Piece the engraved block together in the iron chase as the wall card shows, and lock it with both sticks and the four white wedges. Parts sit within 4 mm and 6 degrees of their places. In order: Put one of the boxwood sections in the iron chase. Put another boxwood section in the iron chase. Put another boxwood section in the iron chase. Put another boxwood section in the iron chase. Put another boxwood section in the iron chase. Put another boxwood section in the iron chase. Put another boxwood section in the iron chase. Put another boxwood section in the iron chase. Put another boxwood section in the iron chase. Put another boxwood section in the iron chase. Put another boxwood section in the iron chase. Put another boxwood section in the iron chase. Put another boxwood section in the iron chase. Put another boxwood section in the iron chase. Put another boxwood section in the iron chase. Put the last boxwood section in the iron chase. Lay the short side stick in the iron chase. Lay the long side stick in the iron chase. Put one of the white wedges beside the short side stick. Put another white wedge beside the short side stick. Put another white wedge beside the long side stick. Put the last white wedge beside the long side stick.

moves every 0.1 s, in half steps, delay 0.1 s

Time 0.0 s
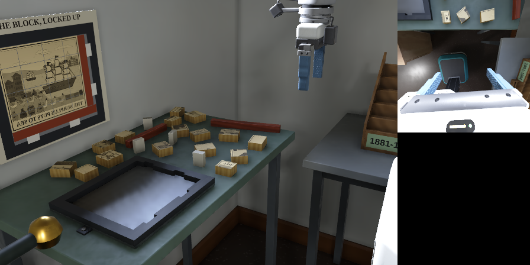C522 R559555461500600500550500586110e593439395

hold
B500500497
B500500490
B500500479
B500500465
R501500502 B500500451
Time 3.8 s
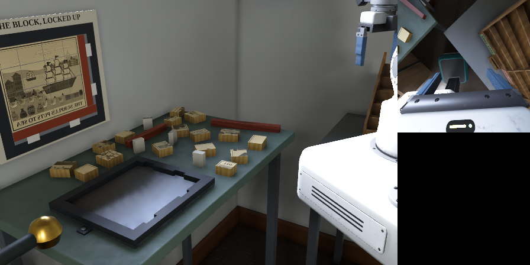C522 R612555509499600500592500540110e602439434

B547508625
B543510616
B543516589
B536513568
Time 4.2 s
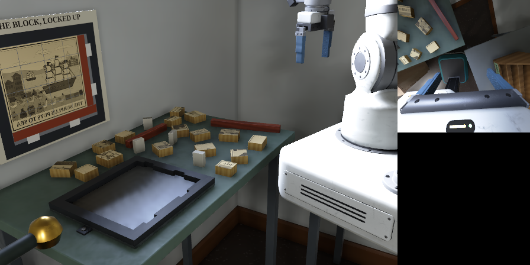C522 R571555524499600500576500565110e584439450

B528511551
R513498501501502502500 B523516525
B515517516
R502500499 B507517507
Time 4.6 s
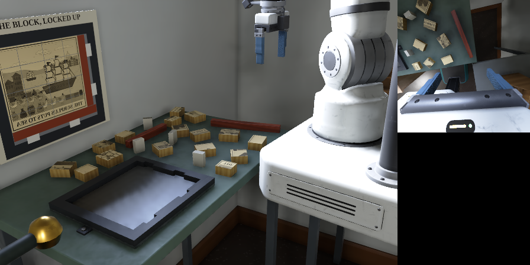C522 R546555530500600500565500576110e571439458

hold
R501498497500500500500
hold
hold
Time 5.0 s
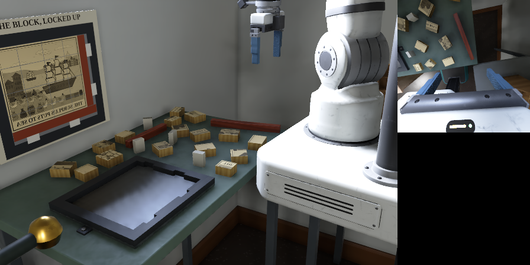C522 R546555531500600500564500577110e569439460

hold
hold
hold
B500500500
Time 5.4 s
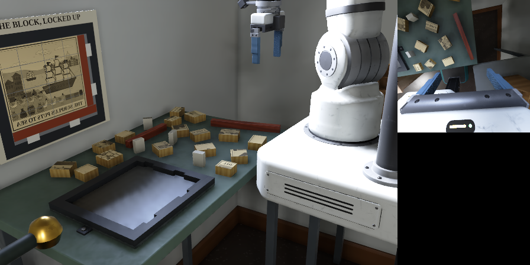C522 R546555531500600500564500577110e569439460

hold
hold
R502498499e504510492
Re505518485
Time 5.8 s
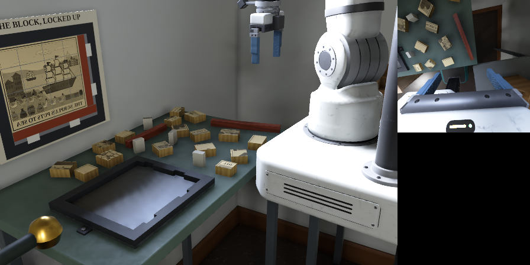C522 R546555531500600500564500577110e569439460

Re504522483
Re504524483
Re506528483
Re506530481
